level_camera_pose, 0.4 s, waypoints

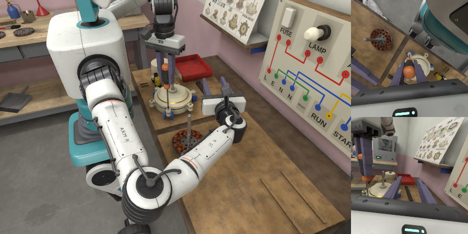R 128 440 674, -7 6 100, 100 -1 7, 55. L -43 439 698, 0 100 0, -87 0 49, 29. Base. Camera 649, -2 67 74, 100 2 0
R532610419493506600600499507055 L489610424500600500413500549029 B500500500

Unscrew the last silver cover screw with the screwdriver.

L489610424500600500480500598000
